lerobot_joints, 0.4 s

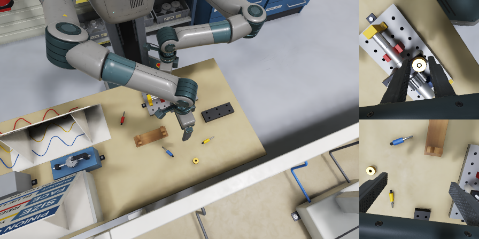R joints 107 4 -116 68 -64 75 -33, 698 11 148, -1 0 -100, -100 3 1, 122. L joints 87 26 -88 124 -93 91 157, 459 56 99, 0 -1 -100, -86 52 -1, 35. Torso joints 658. Camera 960 -148 942, -32 20 -93, 40 92 6
{"right_j1.pos": 106.9, "right_j2.pos": 4.4, "right_j3.pos": -116.3, "right_j4.pos": 67.6, "right_j5.pos": -64.1, "right_j6.pos": 75.0, "right_j7.pos": -32.5, "right_grip.pos": 95, "left_j1.pos": 86.7, "left_j2.pos": 25.6, "left_j3.pos": -88.5, "left_j4.pos": 124.1, "left_j5.pos": -92.9, "left_j6.pos": 91.3, "left_j7.pos": 157.4, "left_grip.pos": 28, "t1.pos": 657.7}

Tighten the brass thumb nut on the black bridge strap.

{"right_j1.pos": 106.9, "right_j2.pos": 4.4, "right_j3.pos": -116.3, "right_j4.pos": 67.6, "right_j5.pos": -64.1, "right_j6.pos": 75.0, "right_j7.pos": -32.5, "right_grip.pos": 95, "left_j1.pos": 86.5, "left_j2.pos": 25.3, "left_j3.pos": -88.3, "left_j4.pos": 123.8, "left_j5.pos": -92.7, "left_j6.pos": 91.9, "left_j7.pos": 166.4, "left_grip.pos": 0, "t1.pos": 657.7}
